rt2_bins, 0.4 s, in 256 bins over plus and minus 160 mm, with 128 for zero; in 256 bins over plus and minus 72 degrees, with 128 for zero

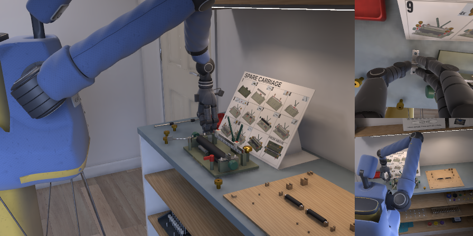R 663 85 51, 0 0 -100, 25 -97 -1, 7, tips 0 -16 176, 15 13 178, -15 14 178. Base. Camera 323 -1454 597, 13 94 -30, 99 -15 -5

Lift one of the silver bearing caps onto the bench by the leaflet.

0 128 129 116 128 128 128 246 128 125 129 128 130 128 128 130 129 128 128 128
